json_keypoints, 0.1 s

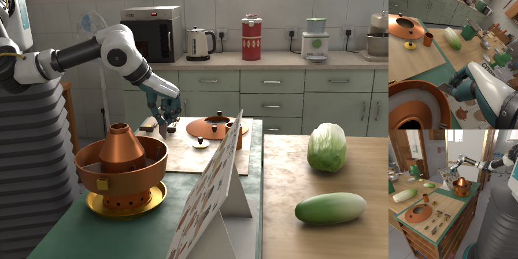R 490 -554 236, -2 9 -100, 98 18 -1, 0, tips 15 39 124, 23 51 125, 6 53 125, -10 43 56, -22 42 51. Base. Camera 414 -1498 567, 15 92 -36, 98 -18 -4
{"arm": {"points": [493.3, -564.5, 355.3, 480.5, -555.4, 235.9, 500.1, -551.9, 235.8], "thumb": [14.9, 38.9, 123.9], "index": [23.4, 51.3, 125.3], "middle": [5.8, 52.8, 125.0], "ring": [-9.9, 43.2, 55.7], "little": [-21.8, 41.5, 50.8]}, "base": [0.0, 0.0, 0.000]}

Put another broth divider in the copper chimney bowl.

{"arm": {"points": [493.0, -564.2, 355.7, 480.0, -555.2, 236.3, 499.9, -551.6, 236.1], "thumb": [17.8, 54.8, 117.9], "index": [21.5, 42.7, 121.5], "middle": [5.5, 47.4, 122.5], "ring": [-10.3, 42.6, 55.7], "little": [-21.4, 41.5, 50.7]}, "base": [-3.0, -6.8, -0.004]}
